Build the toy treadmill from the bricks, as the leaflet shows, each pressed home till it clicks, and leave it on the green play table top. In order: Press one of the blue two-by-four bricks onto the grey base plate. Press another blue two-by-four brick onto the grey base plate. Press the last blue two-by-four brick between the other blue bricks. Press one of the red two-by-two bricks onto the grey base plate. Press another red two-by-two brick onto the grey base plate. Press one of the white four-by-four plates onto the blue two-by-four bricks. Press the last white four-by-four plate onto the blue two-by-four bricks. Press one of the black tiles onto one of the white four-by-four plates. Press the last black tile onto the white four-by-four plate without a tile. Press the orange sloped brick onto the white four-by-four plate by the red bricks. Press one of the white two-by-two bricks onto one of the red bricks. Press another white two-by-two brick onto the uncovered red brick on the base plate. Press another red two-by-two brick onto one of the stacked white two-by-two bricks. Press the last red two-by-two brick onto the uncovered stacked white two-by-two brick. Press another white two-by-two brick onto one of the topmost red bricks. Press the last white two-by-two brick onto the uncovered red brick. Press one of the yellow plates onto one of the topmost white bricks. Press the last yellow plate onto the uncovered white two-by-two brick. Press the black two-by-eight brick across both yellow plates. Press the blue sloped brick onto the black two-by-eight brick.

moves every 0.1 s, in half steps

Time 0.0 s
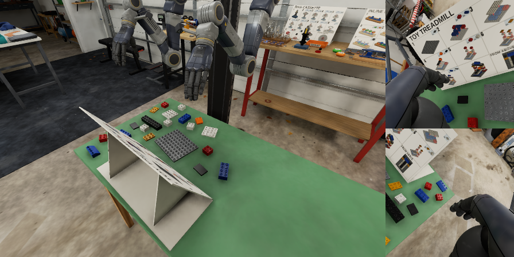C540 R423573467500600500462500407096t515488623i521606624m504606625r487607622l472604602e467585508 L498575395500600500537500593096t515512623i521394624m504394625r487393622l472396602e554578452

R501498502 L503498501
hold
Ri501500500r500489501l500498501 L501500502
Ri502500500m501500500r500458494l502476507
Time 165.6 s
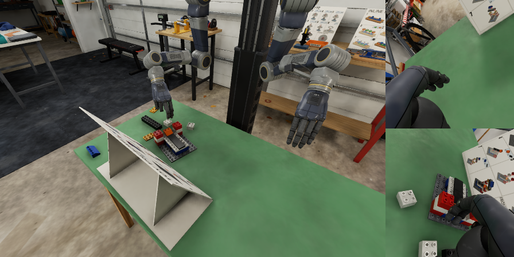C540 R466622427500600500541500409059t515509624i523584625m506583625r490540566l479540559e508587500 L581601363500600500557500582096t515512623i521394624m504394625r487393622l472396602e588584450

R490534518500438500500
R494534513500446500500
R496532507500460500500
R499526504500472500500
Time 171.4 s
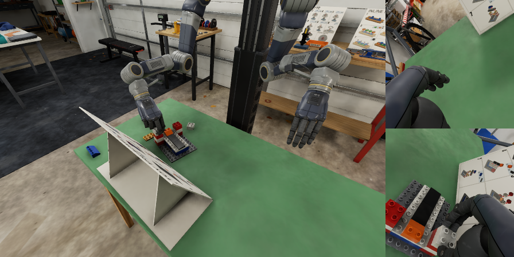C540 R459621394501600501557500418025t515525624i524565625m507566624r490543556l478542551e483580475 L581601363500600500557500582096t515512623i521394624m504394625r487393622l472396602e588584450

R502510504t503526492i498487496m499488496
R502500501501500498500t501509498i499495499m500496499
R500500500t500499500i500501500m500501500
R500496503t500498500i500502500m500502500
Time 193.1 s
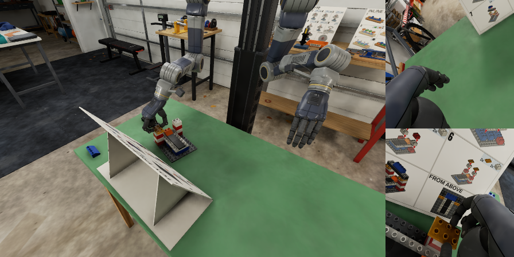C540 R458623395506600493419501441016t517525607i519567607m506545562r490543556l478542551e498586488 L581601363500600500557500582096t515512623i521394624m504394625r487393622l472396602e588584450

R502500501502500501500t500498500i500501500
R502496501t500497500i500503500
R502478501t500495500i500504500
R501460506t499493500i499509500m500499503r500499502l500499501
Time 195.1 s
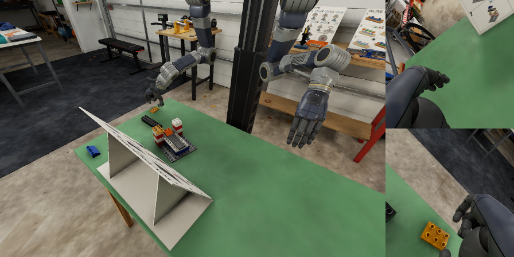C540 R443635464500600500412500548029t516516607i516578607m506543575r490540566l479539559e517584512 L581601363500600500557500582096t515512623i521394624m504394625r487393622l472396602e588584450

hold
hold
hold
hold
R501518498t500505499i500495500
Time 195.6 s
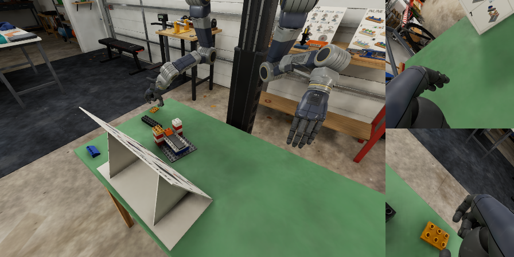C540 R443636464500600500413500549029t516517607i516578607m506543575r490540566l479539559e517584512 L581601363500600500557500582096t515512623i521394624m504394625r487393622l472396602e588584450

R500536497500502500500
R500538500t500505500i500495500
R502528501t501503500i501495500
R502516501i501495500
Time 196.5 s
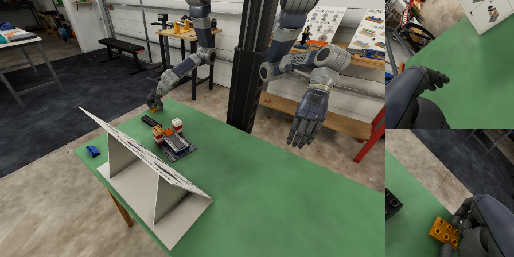C540 R443643463500600500413500549016t517524606i517567607m506543574r490540566l479539559e516585511 L581601363500600500557500582096t515512623i521394624m504394625r487393622l472396602e588584450

Rt500506498i501493497l501500497
Rm500500497r500500497
R500496503t500507498i501491497m500500497r500500497l501501497
R500492503t501507498m500500497r500500497
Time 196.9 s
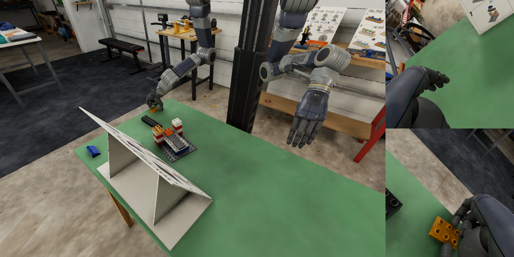C540 R443643464500600500413500549015t517525607i517567607m506543570r490540561l479540555e516585512 L581601363500600500557500582096t515512623i521394624m504394625r487393622l472396602e588584450

R500484500m500500497r500500497l500500498
R500478500m500500497r500500497l500500498
R502468501
R502464501t500508497m500500497r500501498l500501498
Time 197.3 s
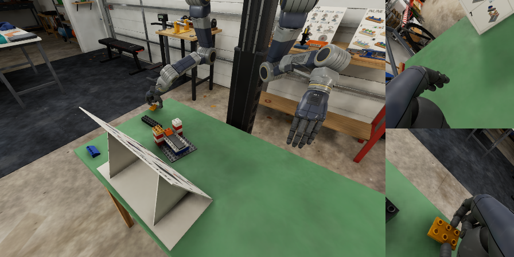C540 R443637463500600500413500549015t518525607i517567608m506543566r491540558l479540553e516585512 L581601363500600500557500582096t515512623i521394624m504394625r487393622l472396602e588584450

R502476501
hold
Rm500501498r499501499l500501499
hold
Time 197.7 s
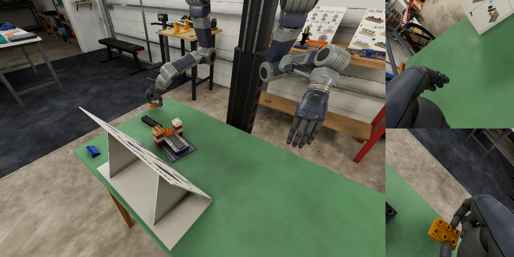C540 R443635463500600500413500549016t518525607i517567608m506544563r490541557l478541551e516585512 L581601363500600500557500582096t515512623i521394624m504394625r487393622l472396602e588584450

R501496498500498500500
R504484480500492500500r500501499
R510468456499482502500
R520460428497466500500
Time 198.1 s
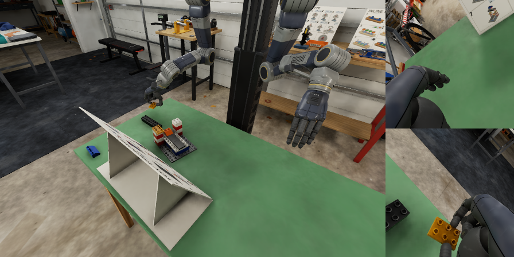C540 R444631457500600500408500540016t518525607i517567608m506544563r490542556l478542551e515585511 L581601363500600500557500582096t515512623i521394624m504394625r487393622l472396602e588584450

R531458406496452499500
R541460399496444499500
R547464402496438499500
R552468408494436498500
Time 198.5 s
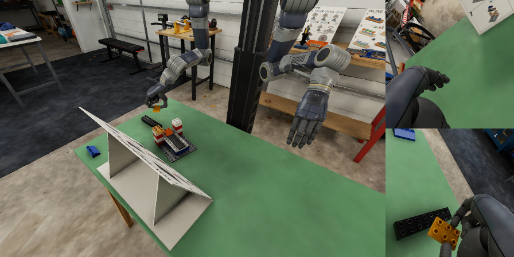C540 R454623435501600497400501497016t518525607i517567608m506544563r490542556l478542551e511586509 L581601363500600500557500582096t515512623i521394624m504394625r487393622l472396602e588584450

R558470410494436498500
R567472412494438498500
R573476417495442496500
R571484429495452496500
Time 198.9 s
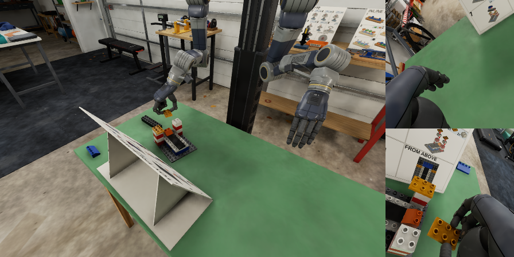C540 R468617416505600496411502454016t518525607i517567608m506544563r490542556l478542551e507587505 L581601363500600500557500582096t515512623i521394624m504394625r487393622l472396602e588584450

R564494444497464497500
R548506464498476499500
R532514480498486499500
R516512493498492499500
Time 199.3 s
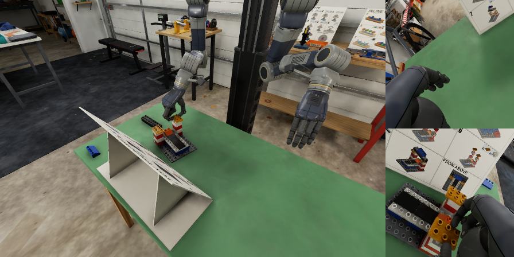C540 R478619408507600496420503440016t518525607i517567608m506544563r490542556l478542551e505587502 L581601363500600500557500582096t515512623i521394624m504394625r487393622l472396602e588584450

hold
R500500503
R500498503
R500500503
R499504504498500499500
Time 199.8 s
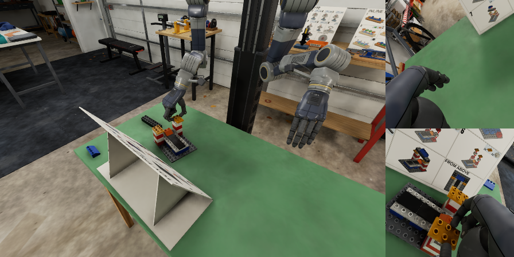C540 R478619408507600495421503439016t518525607i517567608m506544563r490542556l478542551e505587503 L581601363500600500557500582096t515512623i521394624m504394625r487393622l472396602e588584450

R499508504
R500508503
R500508500
hold
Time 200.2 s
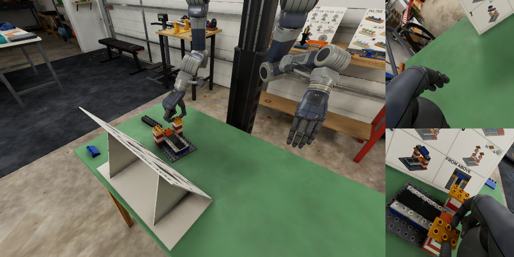C540 R478621408508600495421503439016t518525607i517567608m506544563r490542556l478542551e506587503 L581601363500600500557500582096t515512623i521394624m504394625r487393622l472396602e588584450

R500500503
hold
Rt499508496m500501500r500501500
Rt499510495i502490496
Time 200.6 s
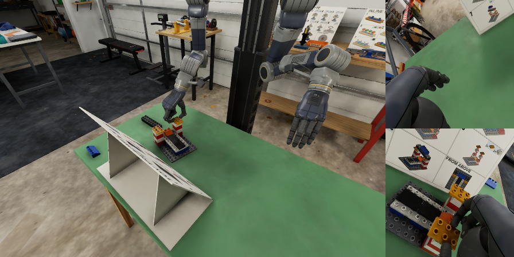C540 R478621408507600495421503439016t518525607i517567608m506545563r490543556l478542551e506587504 L581601363500600500557500582096t515512623i521394624m504394625r487393622l472396602e588584450

R502502501t500516493i503484493m500500501
R500506503t501519491i504481490
R502510504501500498500t501520490i504480490
R503514505m500500499
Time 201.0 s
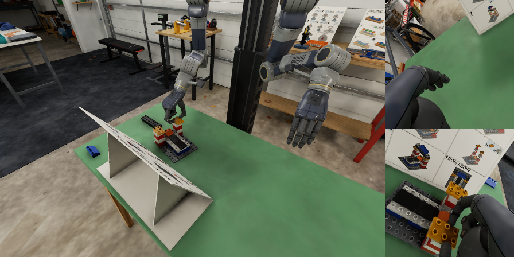C540 R478621409508600495420503440015t518525607i524566608m506545564r490543556l478542551e506587504 L581601363500600500557500582096t515512623i521394624m504394625r487393622l472396602e588584450

R503518505t500520491
R503522505
hold
R502516507504498498500
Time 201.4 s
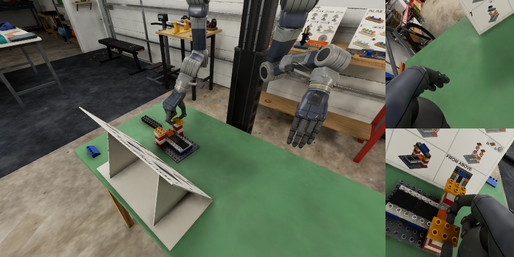C540 R478623409508600494420503440014t517526606i526565607m506545563r490543556l478542551e506587504 L581601363500600500557500582096t515512623i521394624m504394625r487393622l472396602e588584450

R501514506t503520491
hold
Rt502515494i495483493
R502506501500500500500t500505498i497494498
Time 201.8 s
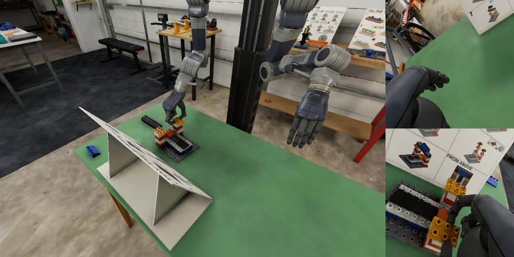C540 R478623409508599495420503440014t517526607i524565607m506545563r490543556l478542551e506587504 L581601363500600500557500582096t515512623i521394624m504394625r487393622l472396602e588584450

R500498500t500499499i501500500
R500498500t500497499i503501500
R500496500t500496500i502502500
R500478500t499496500i501503500
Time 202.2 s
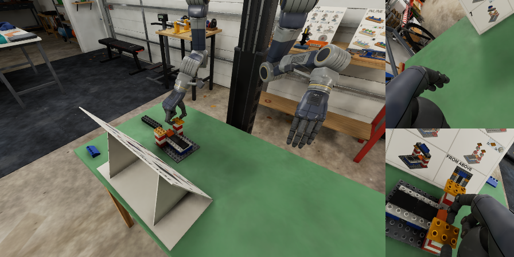C540 R478622408509600495420504440019t517522607i527568607m506545563r490543556l478542551e506587504 L581601363500600500557500582096t515512623i521394624m504394625r487393622l472396602e588584450

R502458501i498505500m500499503r500499502l500499502
R502458501t500499500i495504501m500499506r500497504l500499503
R500468503i493503501m500500507r500497505l501497504
R500484503m500500506r500499506l501499505
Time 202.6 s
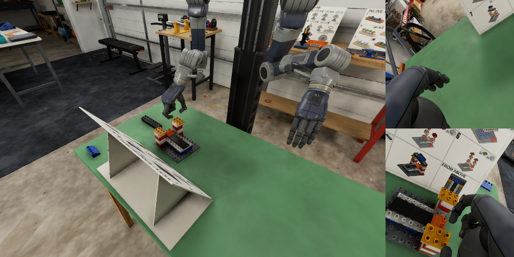C540 R478614408508600495420504440023t516520606i522572608m506544568r490540560l478540554e505587502 L581601363500600500557500582096t515512623i521394624m504394625r487393622l472396602e588584450

Ri496500500m500500505l500499504
Rm500500504r500501503
Ri498500500r500500502l500500502
R502500501500498503500t500504500i499496500m500500501
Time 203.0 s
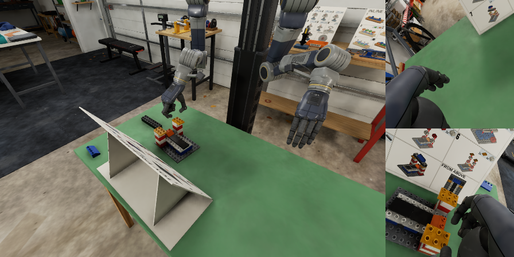C540 R478614408508600495420504440022t517521607i517572608m506544574r490540565l478539559e505587501 L581601363500600500557500582096t515512623i521394624m504394625r487393622l472396602e588584450

R502504501502494507500t501505500i500495500
R502510501505488509500i500495500
R503514500507486511500t500503500i500495500
R504514501504486511500t500502500i501495500
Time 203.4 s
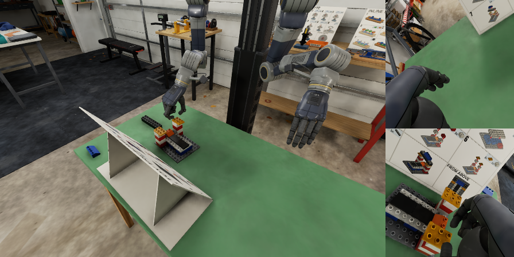C540 R478616408502600499425501434014t517526607i517566608m506544574r490540566l478539559e505587502 L581601363500600500557500582096t515512623i521394624m504394625r487393622l472396602e588584450

R503508503502492507500t500502500i501495500
Rt500503500i500495500
R502504501t500504500i500495500
R502510501t500504500i500495500
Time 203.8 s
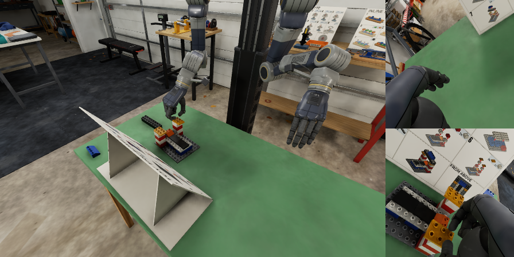C540 R478618408499600500427499431006t517530607i518559608m506544574r490540566l478539559e505587502 L581601363500600500557500582096t515512623i521394624m504394625r487393622l472396602e588584450

R500510503t500504500
R499508504t500504500
R499510504500500500500t500504500
R502512504t500504500i500499500
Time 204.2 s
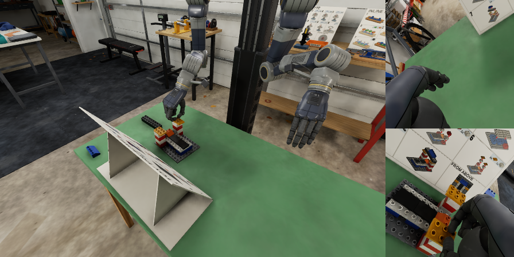C540 R478619408499600499427499431000t517535607i519556607m506544574r490540566l478539559e506587503 L581601363500600500557500582096t515512623i521394624m504394625r487393622l472396602e588584450

R502516507501500498500
R504518508t501502498i501496499
R502516507504500498500t502506496i502491496m500500497r500500497l501500498
R502512507t502511494i502488494
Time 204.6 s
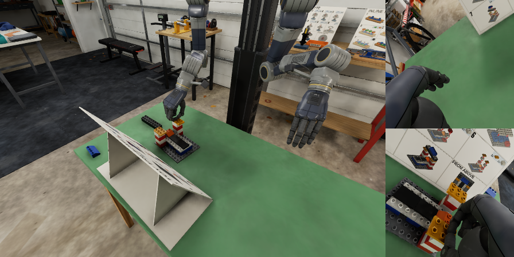C540 R478621409500600500427500431000t518540603i520551605m506544572r490540564l479539558e506587504 L581601363500600500557500582096t515512623i521394624m504394625r487393622l472396602e588584450

R502498501500500500500t501509496i501492496m500500497r500500497l501500497
R500484497t501506498i500496498m500500497r500500497
R500464497499500502500t499498503i498506503m500500503r500500502l500500502
R501452498r500501503
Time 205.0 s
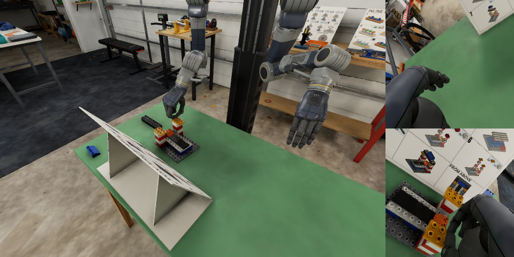C540 R478616408499600500427499431000t517540605i519554607m507544572r490540563l479539557e505587502 L581601363500600500557500582096t515512623i521394624m504394625r487393622l472396602e588584450

R502466501t500498502i499504502m500499503r500501503
Rm500500501r500500502l500500501
Rt500499500l500500501
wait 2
Rt500496504i499504505m499500504
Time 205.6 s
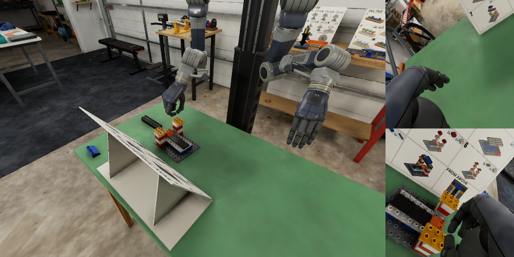C540 R478613408499600500427499431000t517538606i519556608m507544574r490540566l479539560e505587501 L581601363500600500557500582096t515512623i521394624m504394625r487393622l472396602e588584450

Rt500485514i498519516m498505523
Rt501464518i499536517m497528544
Rt499459511i505538509m501552543
Rt498470503i503525500m502551525
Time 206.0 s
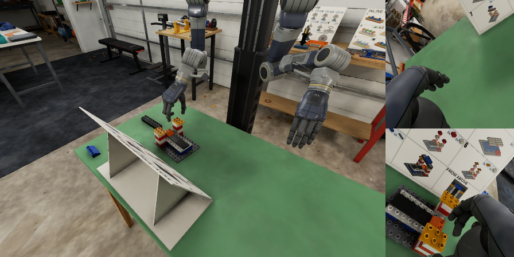C540 R478613408499600500427499431062t518504625i519593626m505570620r490540566l479539560e505587501 L581601363500600500557500582096t515512623i521394624m504394625r487393622l472396602e588584450

Rt498485498i505510499m501535506
Rt499494499i503505499m501516500
Rt499497499
hold
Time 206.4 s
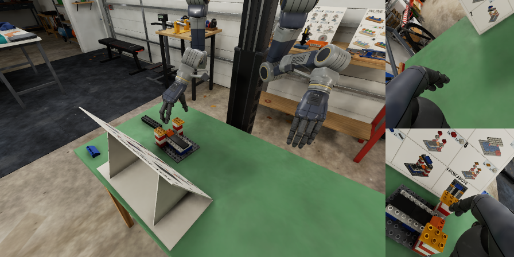C540 R478613408499600500427499431096t515488623i524605625m507605626r490540566l479539560e505587501 L581601363500600500557500582096t515512623i521394624m504394625r487393622l472396602e588584450

R495498506t500508501i500494501m500494500
R475498518t500511501i500488501m500489500
R453504532500498500500t500515501i500487500m500489500
R431520547500494500500t500512500i500490500m500489500
